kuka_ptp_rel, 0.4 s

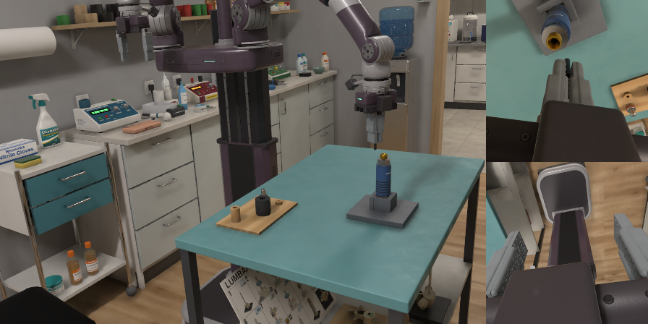R joints -23 6 14 119 0 42 23, 344 -65 444, 0 0 -100, 0 -100 0, 94. L joints 68 64 15 58 0 43 -15, 256 662 214, -1 -2 -100, 80 -60 0, 6. Torso joints 978. Base. Camera 1405 1013 537, -79 -53 -30, -53 84 -7

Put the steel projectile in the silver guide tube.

R: PTP_REL {A1 0.08, A2 -0.04, A3 0.01, A4 0.04, A5 0.02, A6 -0.03, A7 -0.10}
L: PTP_REL {A1 1.21, A2 4.40, A3 -2.70, A4 -5.23, A5 -0.01, A6 3.50, A7 -1.21}
L: GRIP(0.0)
